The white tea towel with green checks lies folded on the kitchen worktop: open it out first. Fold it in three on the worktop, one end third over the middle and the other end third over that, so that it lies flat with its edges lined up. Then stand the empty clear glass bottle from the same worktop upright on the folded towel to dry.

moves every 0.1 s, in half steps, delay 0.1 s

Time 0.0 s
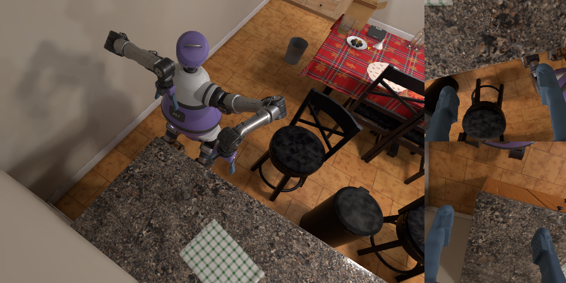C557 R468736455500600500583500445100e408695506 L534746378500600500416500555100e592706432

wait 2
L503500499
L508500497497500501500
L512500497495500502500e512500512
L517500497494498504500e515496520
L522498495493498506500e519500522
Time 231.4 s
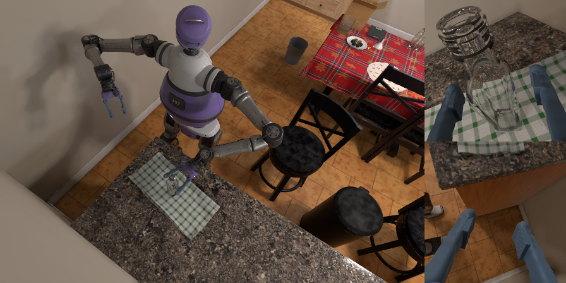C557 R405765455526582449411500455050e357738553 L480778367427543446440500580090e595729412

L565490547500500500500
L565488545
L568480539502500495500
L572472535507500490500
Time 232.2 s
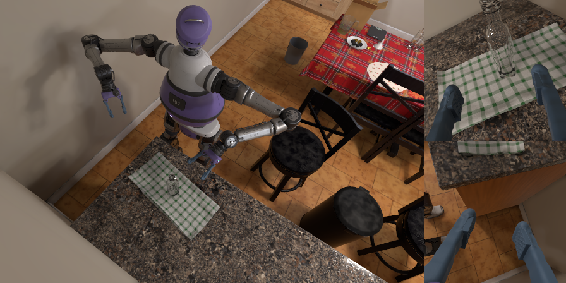C557 R405765455526582449411500455050e357738553 L508767381433555449440500580090e618731436

L569448518517502477500
L543466513
L512488503504502495500
hold
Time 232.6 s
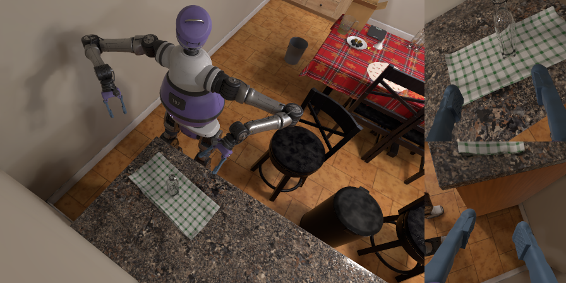C557 R405765455526582449411500455050e357738553 L519758384440567455440500580090e623732445

L499500497
hold
hold
hold
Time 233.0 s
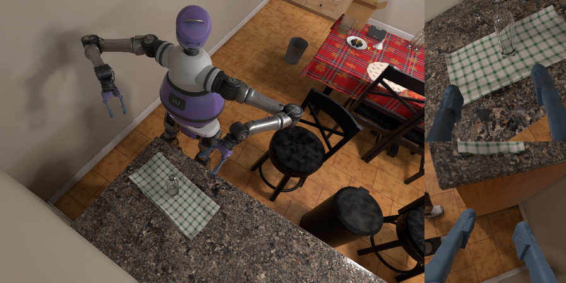C557 R405765455526582449411500455050e357738553 L519758384440567456441500581090e622732445

hold
hold
hold
hold
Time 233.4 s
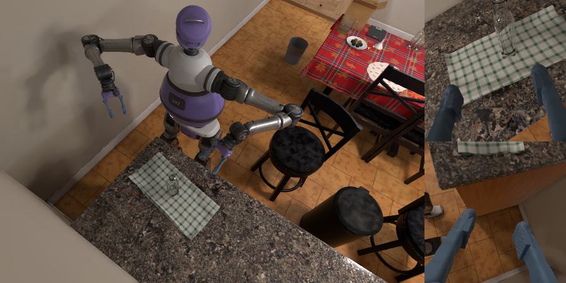C557 R405765455526582449411500455050e357738553 L519758384440567456441500580090e622732445

hold
hold
hold
hold
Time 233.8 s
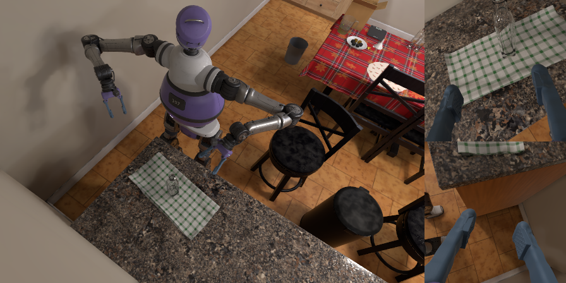C557 R405765455526582449411500455050e357738553 L519758384440567456441500580090e622732445

done
